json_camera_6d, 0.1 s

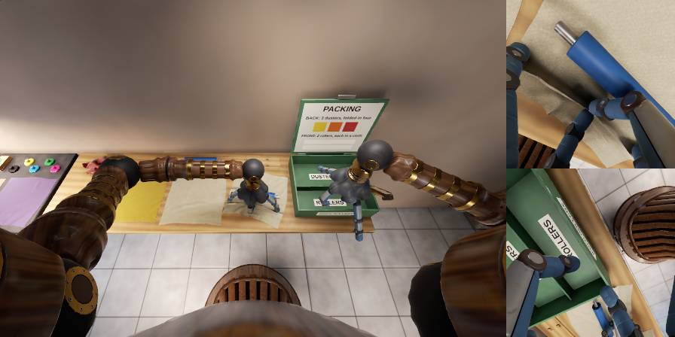R 315 122 739, 0 56 83, -97 21 -14, 49, tips 0 -34 179, 146 0 157, 0 34 179, -143 0 160. L 0 170 916, 0 58 81, 21 -80 57, 0, tips 0 11 173, 116 0 177, 0 -7 172, -116 0 177. Base. Head 0 56. Camera 873, 0 -56 -83
{"right": {"position": [0.315, 0.122, 0.739], "rotation": [0.255, 0.803, -0.539, -0.967, 0.213, -0.141], "gripper": 0.049, "thumb": [0.000, -0.034, 0.179], "index": [0.146, 0.000, 0.157], "middle": [0.000, 0.034, 0.179], "ring": [-0.143, 0.000, 0.160]}, "left": {"position": [0.000, 0.170, 0.916], "rotation": [-0.978, -0.170, 0.122, 0.209, -0.795, 0.569], "gripper": 0.000, "thumb": [0.000, 0.011, 0.173], "index": [0.116, 0.000, 0.177], "middle": [0.000, -0.007, 0.172], "ring": [-0.116, 0.000, 0.177]}, "base": [0.000, 0.000, 0.000], "head": [-0.001, 0.978]}

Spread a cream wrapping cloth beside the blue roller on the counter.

{"right": {"position": [0.315, 0.122, 0.739], "rotation": [0.255, 0.802, -0.539, -0.967, 0.213, -0.140], "gripper": 0.049, "thumb": [0.000, -0.034, 0.178], "index": [0.146, 0.000, 0.158], "middle": [0.000, 0.035, 0.179], "ring": [-0.147, 0.000, 0.156]}, "left": {"position": [0.000, 0.169, 0.914], "rotation": [-0.978, -0.169, 0.123, 0.209, -0.795, 0.569], "gripper": 0.000, "thumb": [0.000, 0.001, 0.167], "index": [0.116, 0.000, 0.177], "middle": [0.000, 0.008, 0.162], "ring": [-0.115, 0.000, 0.177]}, "base": [0.000, 0.000, 0.000], "head": [-0.001, 0.978]}
